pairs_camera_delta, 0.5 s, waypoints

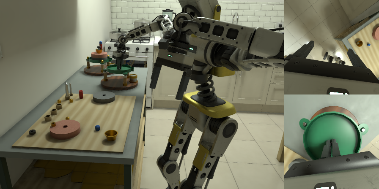R -162 -193 1689, -17 86 48, 69 -25 68, 7. L 74 -14 754, -26 95 17, -61 -30 73, 110. Base. Camera 575, 2 -93 -37

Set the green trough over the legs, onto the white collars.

R: position x=+0 y=+7 z=+3 grip=-7 | L: position x=+0 y=+0 z=+0 | base forward=+0 left=+0 turn_left=+0.0
